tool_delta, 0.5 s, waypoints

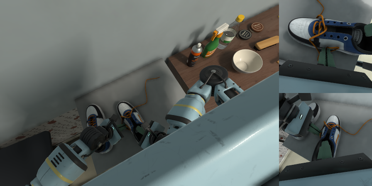R -71 628 48, -60 72 35, 51 0 86, 0. L -161 697 65, 38 88 28, 60 -1 -80, 3. Base. Camera 744, -11 94 33, 99 11 0

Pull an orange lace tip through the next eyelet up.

L493505482500500499503 B500500500
